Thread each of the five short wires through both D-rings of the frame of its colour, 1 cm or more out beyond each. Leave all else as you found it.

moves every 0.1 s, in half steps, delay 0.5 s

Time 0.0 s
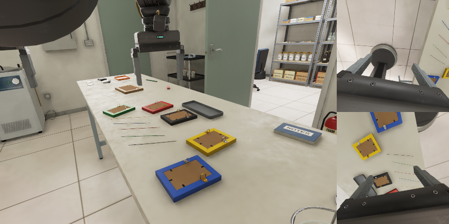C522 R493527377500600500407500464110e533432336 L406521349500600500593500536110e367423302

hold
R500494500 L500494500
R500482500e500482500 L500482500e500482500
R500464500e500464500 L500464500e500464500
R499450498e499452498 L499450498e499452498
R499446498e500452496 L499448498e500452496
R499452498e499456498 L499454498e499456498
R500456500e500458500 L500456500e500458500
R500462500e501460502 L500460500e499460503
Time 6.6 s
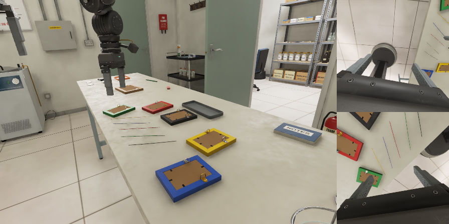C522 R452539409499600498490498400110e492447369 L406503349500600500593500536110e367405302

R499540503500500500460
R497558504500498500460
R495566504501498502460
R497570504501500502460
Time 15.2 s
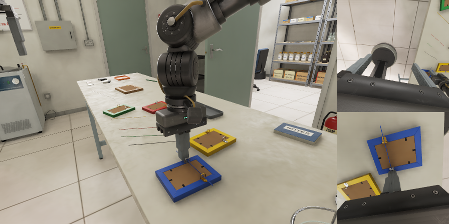C522 R506569345502600496411500454000e555469334 L406503349500600500593500536110e367405302

hold
hold
R495478507
R486454518500498500500
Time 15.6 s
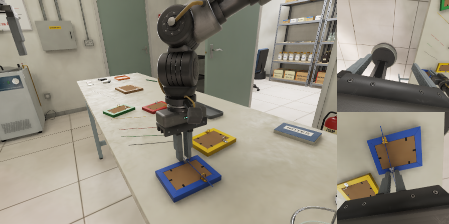C522 R506569345502600496411500454013e555469334 L406503349500600500593500536110e367405302

R468442540500490500500
R449444560500482500504
R435456576500470500500
R429470583501458502507e431470569
R429484583501450502500e423478566
R429490583501446502503e423482562
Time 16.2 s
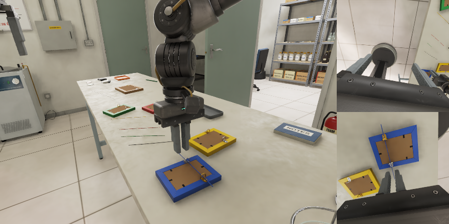C522 R505564347501600497411500454013e555468334 L406503349500600500593500536110e367405302

R429498583501444502500
R427502584504442503504
R427510582504440503500
R428514581504440503500
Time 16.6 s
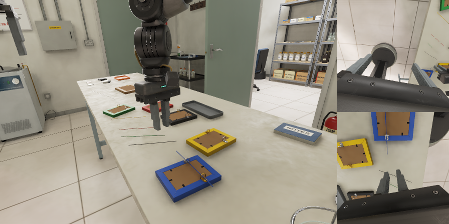C522 R491555364501600497426499433020e544463347 L406503349500600500593500536110e367405302

R437518573503446501500
R449520560503454501503e431504527
R466520541503468501500e451502517
R480516523503482501500
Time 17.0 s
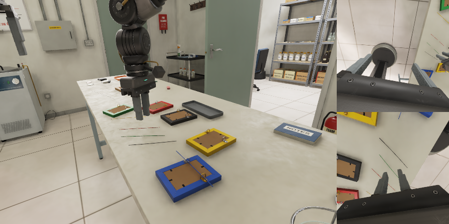C522 R475554382501600498460499408027e527460359 L406503349500600500593500536110e367405302

R491510509
R499504503500498500500
hold
R500500500
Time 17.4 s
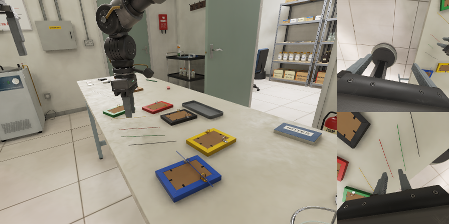C522 R463558396500600499496499400030e510461366 L406503349500600500593500536110e367405302

hold
hold
hold
R496520500500500500497
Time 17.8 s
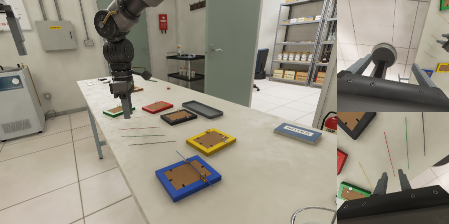C522 R461560398500600499501499400030e506462368 L406503349500600500593500536110e367405302

R492544502500500500496
R492554502
R496552502502500499497
R497538499
R499524498501500502497
R500510500501500502500
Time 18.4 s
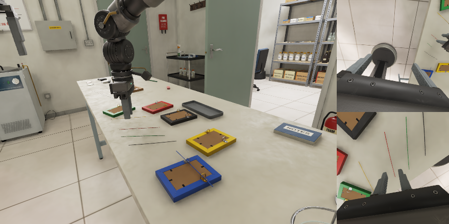C522 R461562398500600500501500400030e505463368 L406503349500600500593500536110e367405302

R500502500500500500497
hold
R500502500500500500497
hold
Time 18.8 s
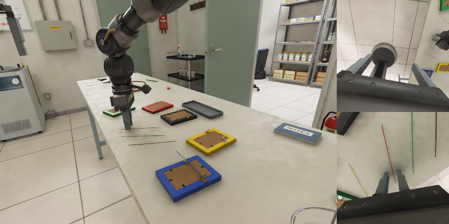C522 R460572399501600500501500400023e502470369 L406503349500600500593500536110e367405302

R500502500500500500497
hold
R500502500500500500497
hold
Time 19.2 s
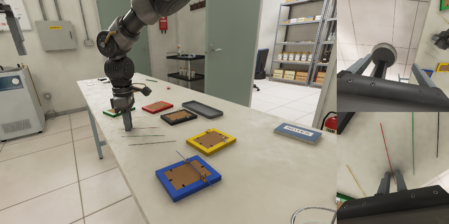C522 R460573398500600500501500400017e502471369 L406503349500600500593500536110e367405302

R500502500500500500497
hold
hold
hold
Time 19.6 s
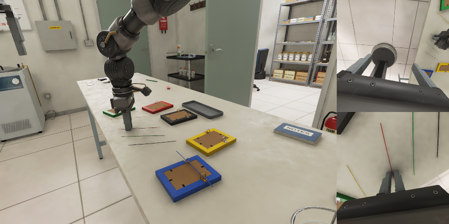C522 R460573399500600500501500400011e502471369 L406503349500600500593500536110e367405302

hold
R506482504
R516460506500496500500
R536446514504478500500
R553448519509456500500
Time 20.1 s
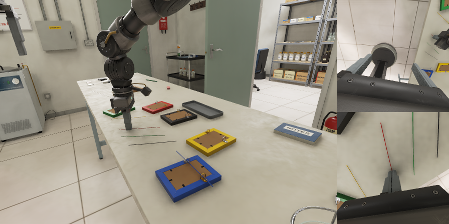C522 R460573399500600500501500400000e502471369 L406503349500600500593500536110e367405302

R559458520513442498500e549458483
R554470520513438496500
R547480519513438496500
R546484518514436493500e548496479
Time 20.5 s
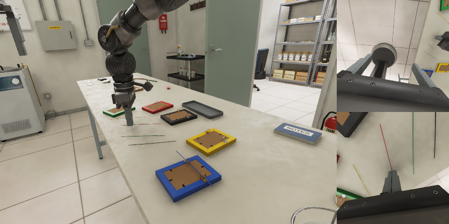C522 R462568400500600500504500400000e504468368 L406503349500600500593500536110e367405302

R544486518515436490500e551504477
R545488516514436489500e550508476
R546490518514436489500
R544494517514436487500
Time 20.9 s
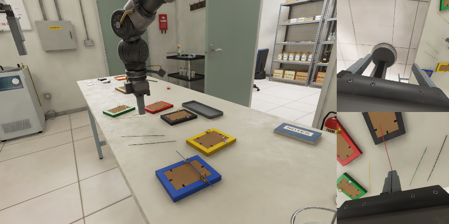C522 R474560404500600509544509411000e514460365 L406503349500600500593500536110e367405302

R539490517514436487500e541504475
R540494514515438484500e544508472
R543494515515438481500
R541496516515438481500
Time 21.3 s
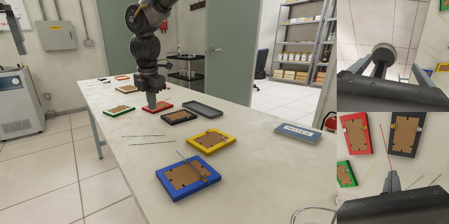C522 R483557408499598520580512442000e524460360 L406503349500600500593500536110e366405302

R541496516515438480500
R541498516515438477500e536514474
R538498515515442477500
R537498513515444475500
